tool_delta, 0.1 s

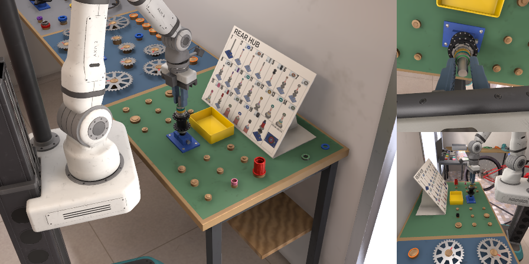R -84 857 1273, 0 100 0, 74 0 -68, 22. Camera 1023, -2 61 79, 100 3 0

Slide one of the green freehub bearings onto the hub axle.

R499504457500500500512
